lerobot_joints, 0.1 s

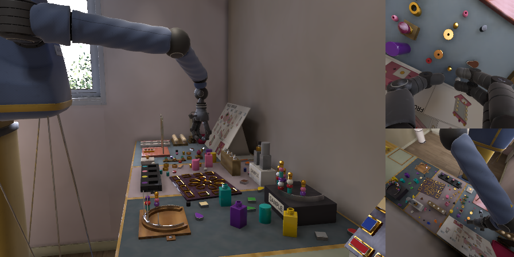R joints 86 -6 -109 61 -72 5 48, 834 208 70, -1 -1 -100, -34 94 0, 20, tips 0 -22 159, 15 21 160, -15 20 160. Torso joints 805. Camera 384 -1392 393, 24 96 -15, 97 -24 -1
{"j1.pos": 86.1, "j2.pos": -5.9, "j3.pos": -108.9, "j4.pos": 60.5, "j5.pos": -72.3, "j6.pos": 5.5, "j7.pos": 48.0, "grip.pos": 13, "thumb_x.pos": 0.0, "thumb_y.pos": -21.7, "thumb_z.pos": 158.5, "index_x.pos": 15.2, "index_y.pos": 20.5, "index_z.pos": 160.4, "middle_x.pos": -15.2, "middle_y.pos": 20.1, "middle_z.pos": 160.2, "t1.pos": 804.5}

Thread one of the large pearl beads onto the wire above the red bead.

{"j1.pos": 84.1, "j2.pos": -10.6, "j3.pos": -109.8, "j4.pos": 52.0, "j5.pos": -71.4, "j6.pos": 5.7, "j7.pos": 47.5, "grip.pos": 13, "thumb_x.pos": 0.0, "thumb_y.pos": -22.5, "thumb_z.pos": 158.6, "index_x.pos": 15.2, "index_y.pos": 20.2, "index_z.pos": 160.5, "middle_x.pos": -15.2, "middle_y.pos": 20.2, "middle_z.pos": 160.1, "t1.pos": 804.5}
